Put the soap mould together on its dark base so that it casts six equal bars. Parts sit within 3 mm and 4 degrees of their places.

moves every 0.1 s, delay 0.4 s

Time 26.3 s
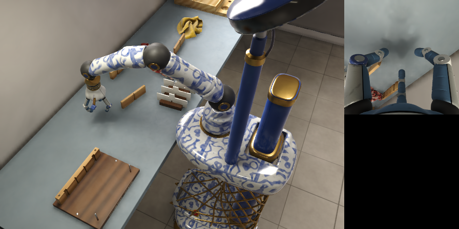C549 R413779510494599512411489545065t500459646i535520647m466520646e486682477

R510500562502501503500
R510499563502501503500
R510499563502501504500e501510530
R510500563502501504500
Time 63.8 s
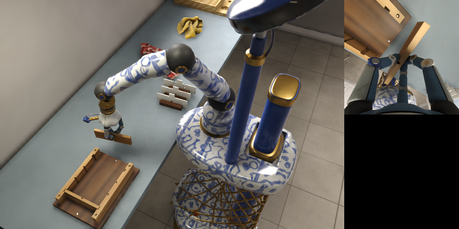C549 R435774458498600496530505595006t500487646i506508643m496508643e506669457

R498506486499502500500
R499503493
R500502497
hold
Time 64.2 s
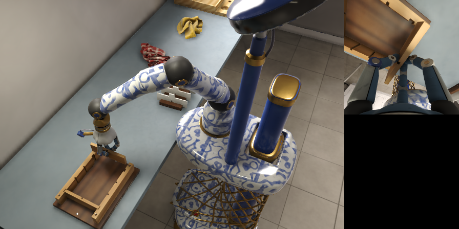C549 R432777440497600496545505589006t500487646i506508643m496508643e505674448

hold
R500499500
hold
hold
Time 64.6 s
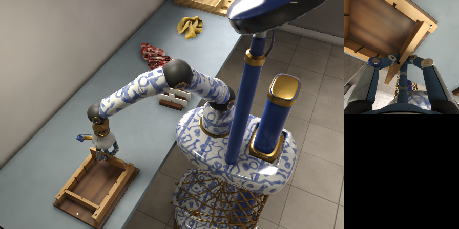C549 R432779437497600495546506589006t500487646i506508643m496508643e504676446

R499502501501501501500
R498504501
R498505501
R499505501
R500505500
R501505500
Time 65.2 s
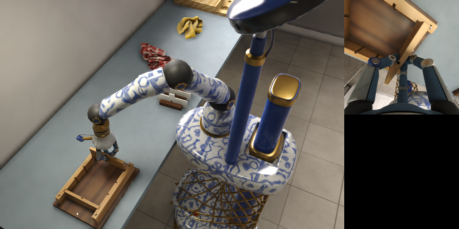C549 R431779437497600496546506589006t500487646i506508643m496508643e504676446

R501505500
R500505500
R500505500
R500505500
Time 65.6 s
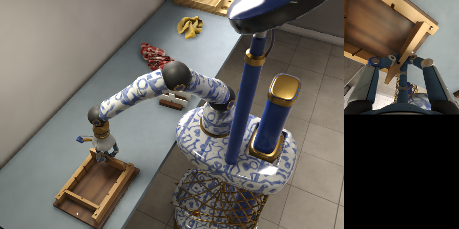C549 R431782437497600496546505589006t500487646i506508643m496508643e503677445

R500505500
R500505500
R500505500
R500505500
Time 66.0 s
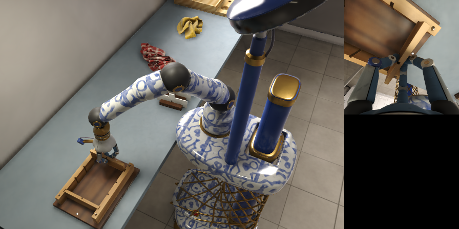C549 R431784437496600496546505589006t500487646i506508643m496508643e502678445

R500505500
R500505501
R501505501
R501505500
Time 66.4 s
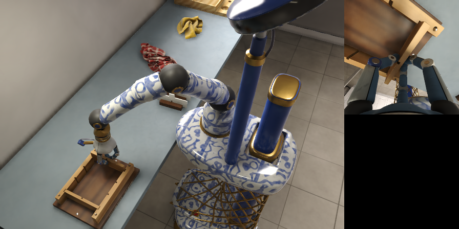C549 R431787437497600496546505589006t500487646i506508643m496508643e501679444

R500505500
R500505501
R500505501
R500505500
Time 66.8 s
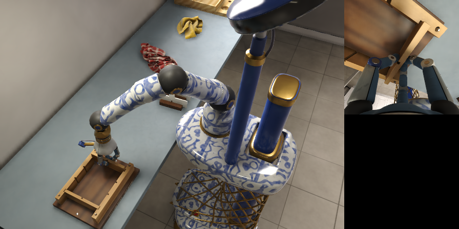C549 R431789437497600496546505589006t500487646i506508643m496508643e500680444

R500506500
R500506500
R501505500
R501505500
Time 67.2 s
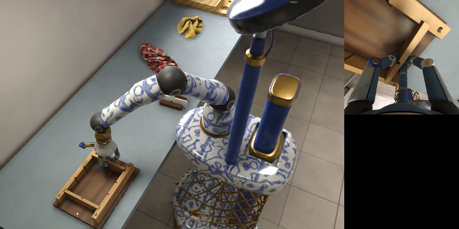C549 R431791437496600496546505589006t500487646i506508643m496508643e499681444

hold
R500500500
hold
hold
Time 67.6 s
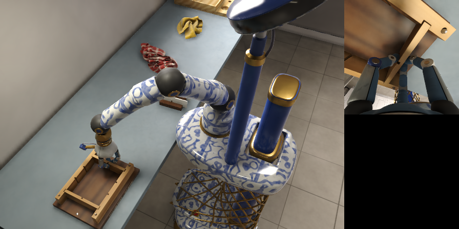C549 R431794437497600496546505589006t500487646i506508643m496508643e498682443

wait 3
Rt500526483i477483480m523482479
Rt500513493i488491492m512490491
R500501500t500499500i499500500m501500500
Ri501500500m499500500
R500500501t500499500i501501500m499501500
R500499500t500499499i501501499m499501499
R500497500t500497500i502501500m498501500
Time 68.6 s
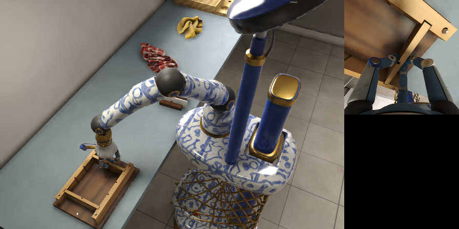C549 R431794437496600496546506589006t500487646i506508643m496508643e498682443

R500491500t500490499i510503501m489503501
R500482501t500485500i516506503m483505503
R502472503t500489500i514504502m484504502
R506465509
R515470525i505501501m495501501
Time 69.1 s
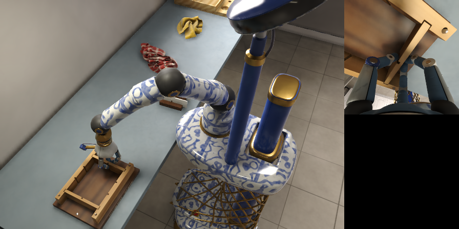C549 R431794437497600496546505589012t500484647i509510644m494510644e498682443

R525479540501499499500
R531489550m498501500
R533496553501499499500m499500500
R534500554501499499500
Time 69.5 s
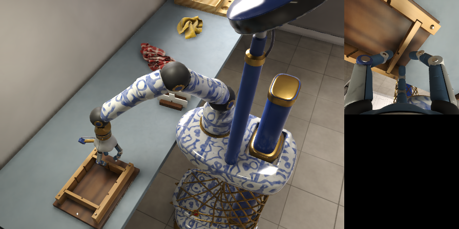C549 R432783439496600496546506589041t500470647i523515646m477514646e503676446

R534500554501498499500
R534500554
R534500554501498499500
R533500554
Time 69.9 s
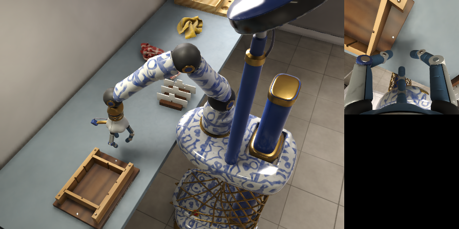C549 R444777459496600496545505589044t500470647i526515647m474515647e512666457

R533500554501499499500
R534501554501498499500
R534501554502498498500
R533500555
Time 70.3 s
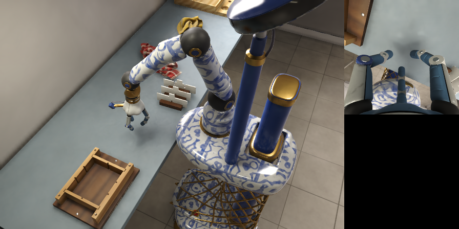C549 R459777482497600497543504590044t500470647i526515647m474515647e520660469

R533500555501498499500
R533500554501498499500
R533500555
R533500555502499499500e489504514
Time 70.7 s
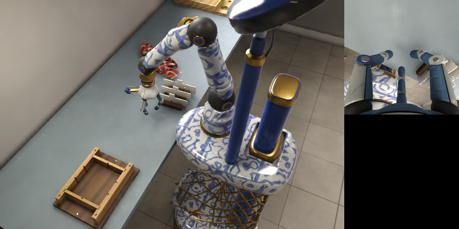C549 R474777505498600497541503591044t500470647i526515647m474515647e525657478

R533501555502498499500
R532503552
R530504550
R525503543
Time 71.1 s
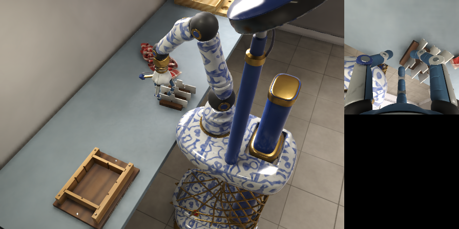C549 R488777528499600498539502592044t500470647i526515647m474515647e526657485

R520503534501499500500
R515503524
R510502516
R505501508
